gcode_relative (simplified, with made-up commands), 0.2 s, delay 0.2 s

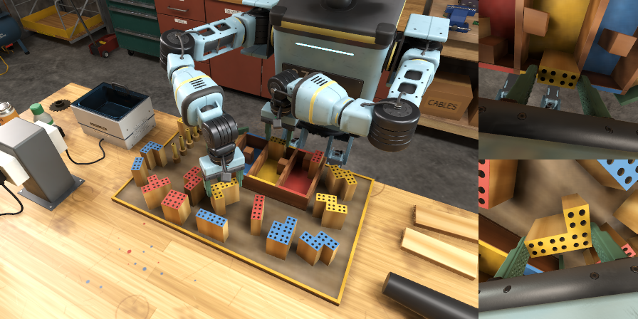R 525 -129 97, 0 0 -100, 76 -64 0, 82. L 275 -65 105, -1 -1 -100, 0 -100 1, 60. Base. Camera 1028 187 800, -63 -33 -71, -45 89 -2

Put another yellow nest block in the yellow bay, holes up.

T1 G91 G1 X-2.6 Y2.0 Z36.8 A-0.4 B0.3 C3.5 S70.5
T2 G91 G1 X5.7 Y27.9 Z3.2 A0.0 B-0.1 C-5.7 S68.6
